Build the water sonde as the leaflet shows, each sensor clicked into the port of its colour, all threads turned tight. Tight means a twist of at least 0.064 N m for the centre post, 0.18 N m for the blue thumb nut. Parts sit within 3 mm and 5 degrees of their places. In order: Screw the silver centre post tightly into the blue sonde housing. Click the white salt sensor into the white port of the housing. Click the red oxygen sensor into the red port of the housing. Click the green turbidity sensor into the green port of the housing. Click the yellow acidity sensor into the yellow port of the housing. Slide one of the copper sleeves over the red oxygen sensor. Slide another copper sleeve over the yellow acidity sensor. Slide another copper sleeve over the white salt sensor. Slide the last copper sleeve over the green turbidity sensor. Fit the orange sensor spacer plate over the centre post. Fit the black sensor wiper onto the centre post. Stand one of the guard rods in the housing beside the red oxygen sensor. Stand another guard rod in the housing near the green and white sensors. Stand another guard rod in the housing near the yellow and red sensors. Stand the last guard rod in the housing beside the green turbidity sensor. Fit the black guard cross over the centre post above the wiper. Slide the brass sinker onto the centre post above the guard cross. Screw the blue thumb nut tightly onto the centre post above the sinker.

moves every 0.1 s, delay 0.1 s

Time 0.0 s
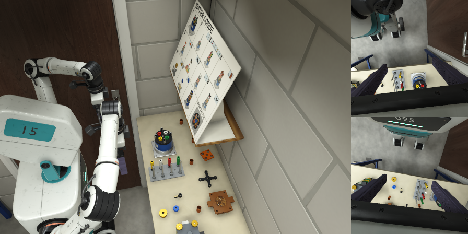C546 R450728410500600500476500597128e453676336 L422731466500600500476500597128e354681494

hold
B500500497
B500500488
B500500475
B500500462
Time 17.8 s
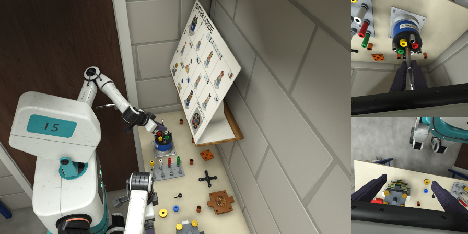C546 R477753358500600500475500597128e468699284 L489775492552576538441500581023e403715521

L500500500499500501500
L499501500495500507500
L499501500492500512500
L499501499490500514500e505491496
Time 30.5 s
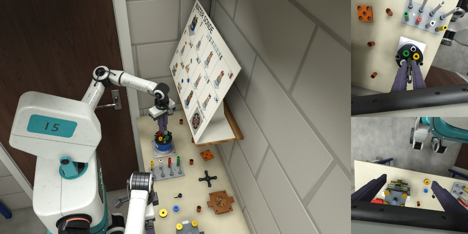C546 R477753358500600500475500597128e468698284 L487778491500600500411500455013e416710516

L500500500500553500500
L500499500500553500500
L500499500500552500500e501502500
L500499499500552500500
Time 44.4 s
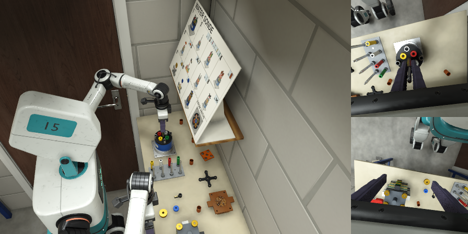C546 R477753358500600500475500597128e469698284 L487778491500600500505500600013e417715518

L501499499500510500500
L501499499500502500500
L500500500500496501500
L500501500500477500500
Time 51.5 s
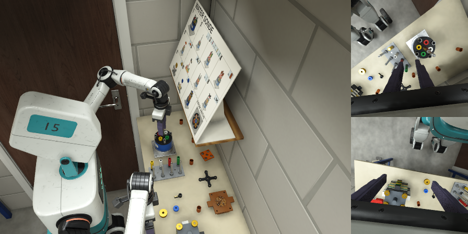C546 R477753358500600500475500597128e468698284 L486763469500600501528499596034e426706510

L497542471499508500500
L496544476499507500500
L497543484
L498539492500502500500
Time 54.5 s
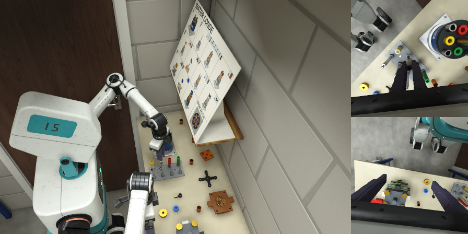C546 R477753358500600500475500597128e468699284 L486786458501600500538500592014e431713509

L510462527500483501500
L514470534500475501500
L515477538501470500500
L515482540501468500500
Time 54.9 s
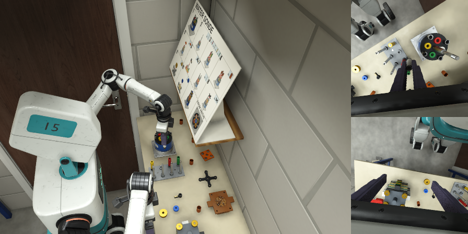C546 R477753358500600500475500597128e468698284 L491772472500600499504501600014e427709511

L514484540501467500500
L509486540501468500500e493495501
L503489540501470499500e489496504
L492494533501475499500e484500508
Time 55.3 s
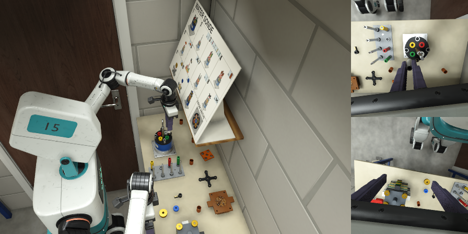C546 R477753358500600500475500597128e468699284 L495766490500600500456500590014e424708512

L484502523500482500500e481502510
L487508512500489500500e486506509
L494511503500495500500e494505505
L498509500
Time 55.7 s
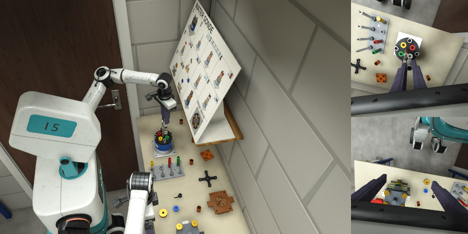C546 R477753358500600500475500597128e468698284 L490769496500600500440500580014e418710515

hold
hold
hold
L500509500
L500518500
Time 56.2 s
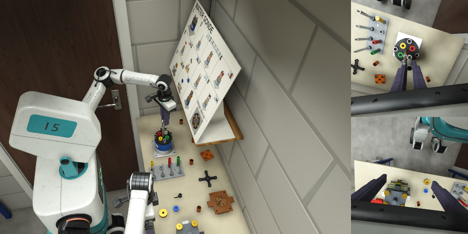C546 R477753358500600500475500597128e469698284 L490770496500600500440500580014e418711516

L500519500
L500515500
L500513500
L500512500
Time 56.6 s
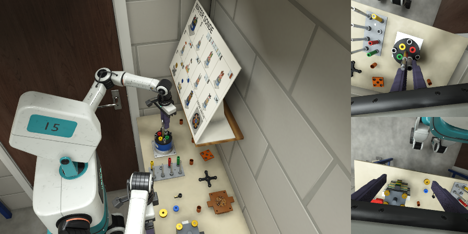C546 R477753358500600500475500597128e468698284 L490778496500600500440500580014e418713517

L500512500
L500516500
L500517500
L500515500
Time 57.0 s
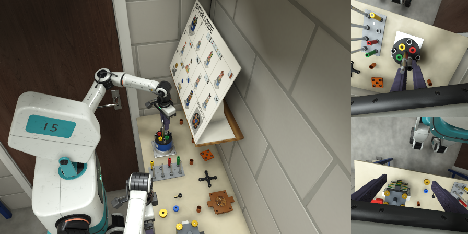C546 R476753357500600500475500597128e469698284 L490779496501600501440500580014e418714517

L500510500
L500504500
L499501499
L500498499
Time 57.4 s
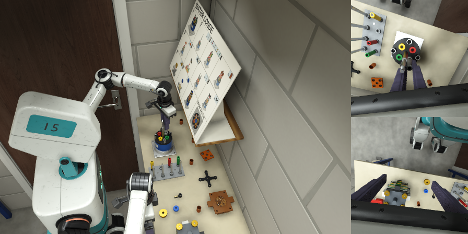C546 R477754358500600500475500597128e468699284 L490779496501600500440500580014e418714517

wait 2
L500499499
L500500499500500501510
L500500499500500501509
hold
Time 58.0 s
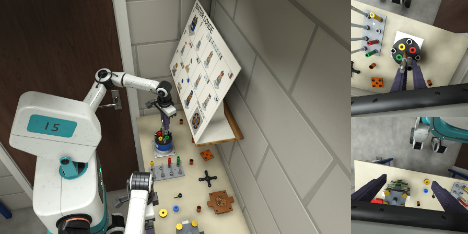C546 R477753358500600500475500597128e468698284 L490779496500600501440500580014e418714517

hold
hold
L499500501
L499498501
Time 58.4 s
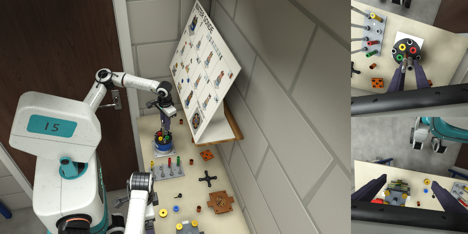C546 R477753358500600500475500597128e468698284 L490779496500600500440500580023e418714517

L501485500500503500500
L503472499500507500500e502489495
L507467495500511500500e507485491
L512471490500515500511e512487489
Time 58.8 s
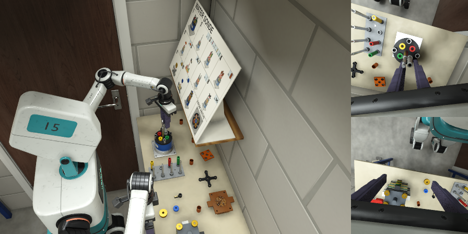C546 R477753358500600500475500597128e469699284 L491770496500600500446500584023e420710514

L512489478500519500500e516494490
L509508467500522500500e515499492
L503522459500526500500e514503494
L498529456500529500500e513506495
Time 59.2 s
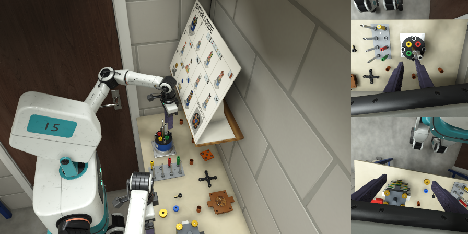C546 R477753358500600500475500597128e468698284 L495768484500600500474500597034e426708511

L497534457500528500500e514508495
L498536460499525500500
L500536464499519500500
L501533471500512500500
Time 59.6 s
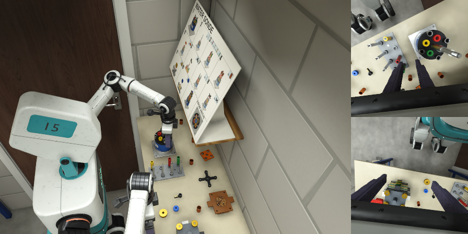C546 R477753358500600500475500597128e468699284 L494783466500600500515500599034e434713508

L501526481500506500500
L501518490
L501509496
hold
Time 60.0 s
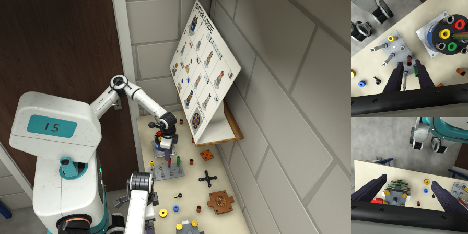C546 R477753358500600500475500597128e468699284 L495794458500600501523499597034e438716506

hold
L500500501
hold
hold
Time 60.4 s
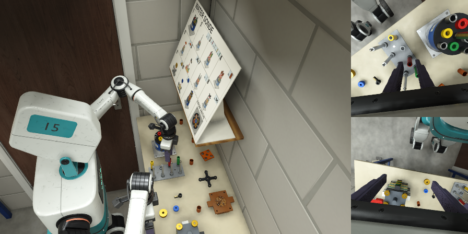C546 R477753358500600500475500597128e468699284 L495794458500600500523500597034e438716506

L500510500
L500520500
L500521500e503507500
L500516500e501502500
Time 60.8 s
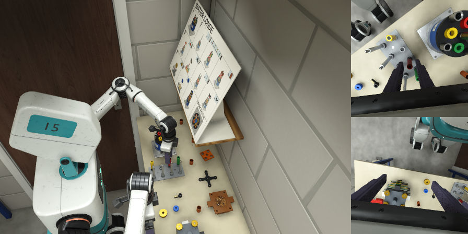C546 R477753358500600500475500597128e468699284 L495800458500600500523500597034e439718506

L500508500e501502500
L500502500e500502501
Le499500501
L500500500500500500466
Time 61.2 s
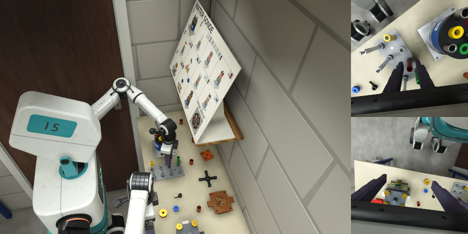C546 R477753358500600500475500597128e469698284 L495802458500600500523500597034e439719506

hold
hold
hold
hold
hold
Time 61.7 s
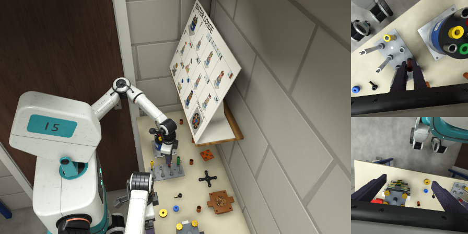C546 R477753358500600500475500597128e468698284 L495802458500600500523500597014e439719506

L500498500
L499489500
L498478502
L493469507500497500500
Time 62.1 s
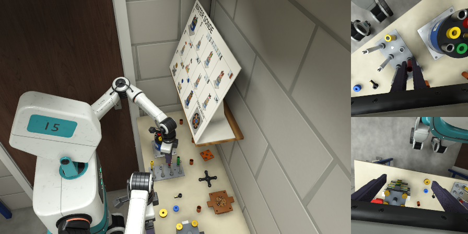C546 R477753358500600500475500597128e469698284 L495798459500600500523500597014e438717506

L487463514500495500500
L482463520500492500500
L480466525500490501500e470488514
L479470530500489501500e468491514
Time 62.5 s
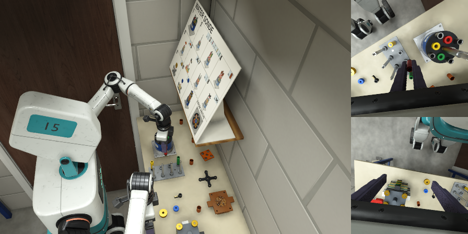C546 R477753358500600500475500597128e469699284 L488782467501600500511500599014e427712512

L479474534500488501500
L482480539500488501500
L486484541500489500500
L493486538501491500500
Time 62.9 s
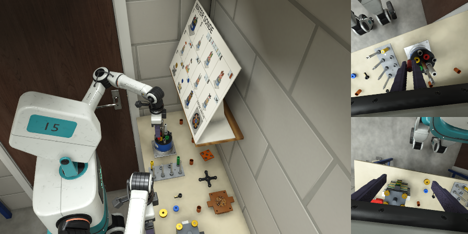C546 R477753358500600500475500597128e468699284 L480772484501600499493501600014e413713518

L500488532501494501500
L504494521
L504501512
hold
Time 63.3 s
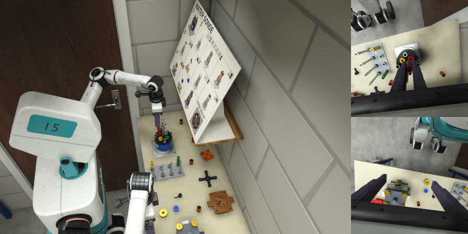C546 R477753358500600500475500597128e468699284 L480769494499600500488500599014e411714519

L501501502
Le499496499
hold
hold
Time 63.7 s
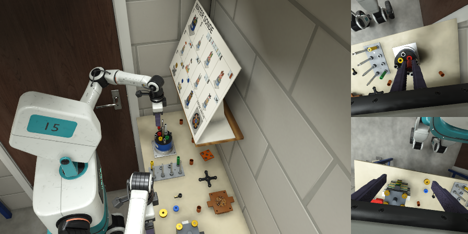C546 R477753358500600500475500597128e468698284 L481770494500600500488500599014e411713519

L500509499
L501518498
L500519499
L500515499
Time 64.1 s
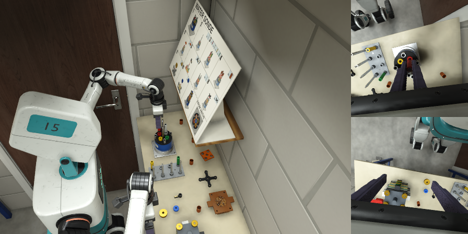C546 R477753358500600500475500597128e468698284 L481775494500600500488500599014e411715520

L500513500
L500513499
L500513499
L500515499499500500500
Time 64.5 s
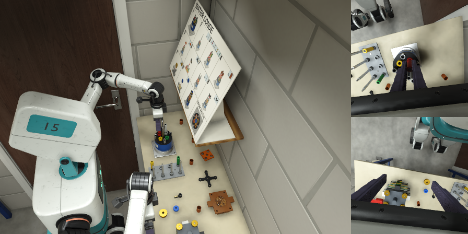C546 R477753357500600500475500597128e469698284 L481779494500600501488499599014e411716520

L500516500
L500514499
L500509499
L500503499
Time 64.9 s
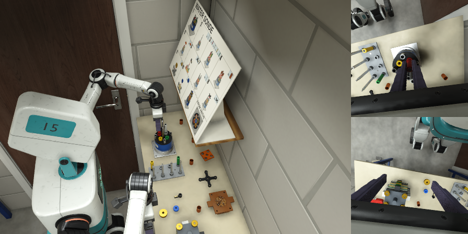C546 R477753357500600500475500597128e469699284 L481779494501600500488500599014e410717520

L500500499
L500498499
L500497499
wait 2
L500498498
L500499499500500501510
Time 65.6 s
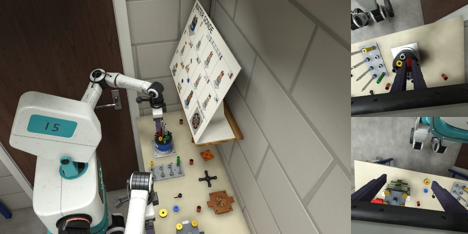C546 R477753358500600500475500597128e468698284 L481779494501600500488500599014e410717520

L500499499500500501509
hold
hold
L500498500
L500490500
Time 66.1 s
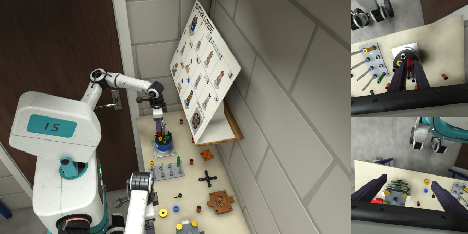C546 R477753358500600500475500597128e468698284 L481778494500600500488500599023e411717520

L499480499e500490497
L498476495
L498480489
L499492476500502499500
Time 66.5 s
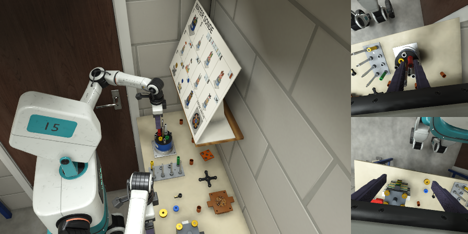C546 R477753358500600500475500597128e468698284 L480770492500600500488500599023e411713519

L501504465500505498511
L511515464500507497500
L522523468500509497500e523498491
L529527473500511496500
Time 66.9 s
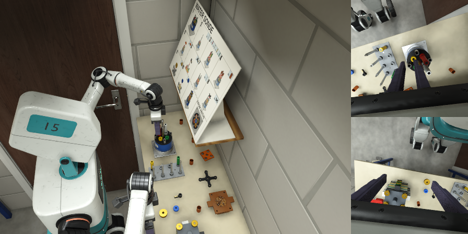C546 R477753358500600500475500597128e468698284 L483773478504600500496500600023e418711516

L534527477499512495500
L536527478499511495500
L536525478499510495500
L533521479499509495500
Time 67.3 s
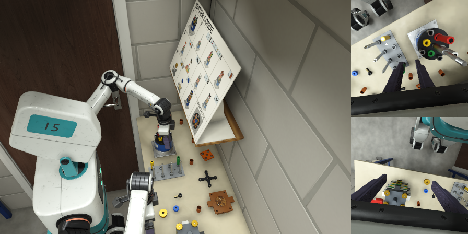C546 R477753358500600500475500597128e468698284 L498785467509600499513500599034e431714510

L527518482499507496500
L518514488500504498500
L510510494500502499500
L504506497
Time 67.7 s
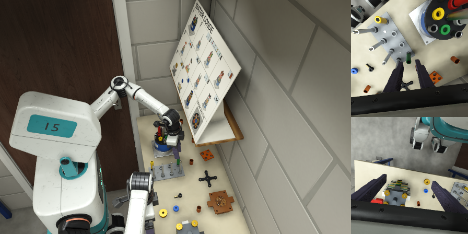C546 R477753358500600500475500597128e468698284 L508792460513599497522500598034e439717505

Le499497500
hold
hold
L500510501
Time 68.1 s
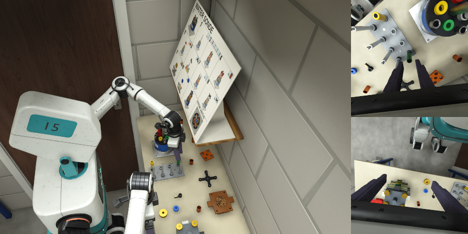C546 R477753358500600500475500597128e469698284 L509793460513599497522500597034e439717505

L501520501
L501521501
L500516500
L500508500
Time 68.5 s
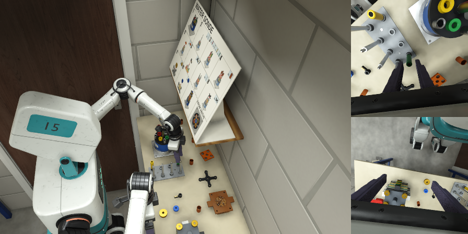C546 R477753358500600500475500597128e469698284 L509801460513599497522500597034e440720505

hold
L500500500
L500500500500500500466
hold
hold
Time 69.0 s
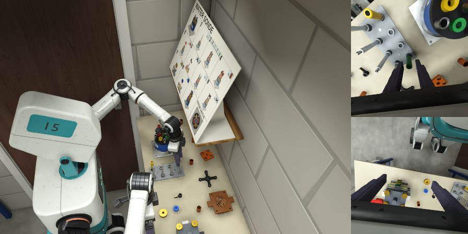C546 R477753358500600500475500597128e469698284 L509802460513599497522500597034e440721505

hold
hold
hold
L500498500
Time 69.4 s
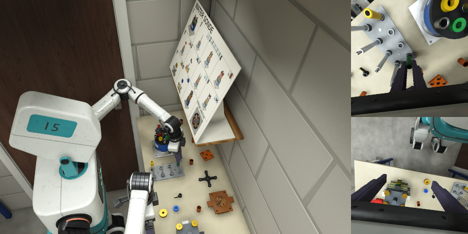C546 R477753358500600500475500597128e469698284 L509802460513599497522500597014e440721505

L499488500
L498476502
L493468510500498500500
L488464520500496500500
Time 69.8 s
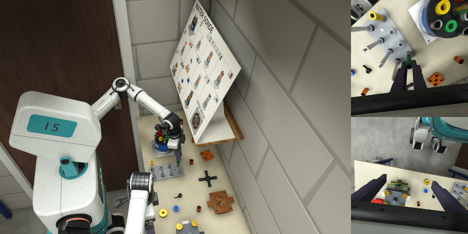C546 R477753358500600500475500597128e469698284 L507793462514599497521500598014e437717507

L485466528500494500500e474486513
L483469533500493500500
L482470533500494501500
L483471532500494501500
